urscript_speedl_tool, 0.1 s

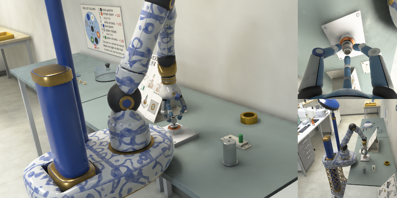R 27 621 1405, 1 100 -2, -97 2 25, 33, tips 0 -25 147, 22 12 148, -21 12 147. Base. Camera 715, -4 35 93, 99 12 0

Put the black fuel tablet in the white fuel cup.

speedl(in_tool([0.000, 0.000, 0.000, 0.00, 0.00, 0.00]), a=5)
rq_move(62)
set_thumb([0.000, -0.181, -0.012])
set_index([0.150, 0.087, -0.012])
set_middle([-0.160, 0.092, -0.012])
set_base([0.000, 0.000, 0.00])
